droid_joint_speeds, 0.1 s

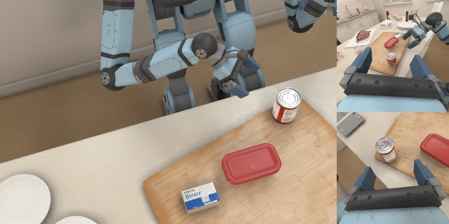R joints 37 21 -39 122 -141 75 11, 554 -41 1110, 55 62 -56, 75 -66 1, 94. L joints 22 6 7 143 59 -88 149, 457 200 1244, 63 -76 -14, -75 -57 -33, 94. Torso joints 354. Camera 1203 -408 2192, -50 9 -86, 28 96 -7

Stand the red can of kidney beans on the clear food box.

[0.16, -0.30, -0.25, -0.45, 0.09, 0.03, -0.11, 0.00, 0.00, 0.00, -0.01, 0.00, 0.00, 0.00, 0.00, 0.00, 0.000]
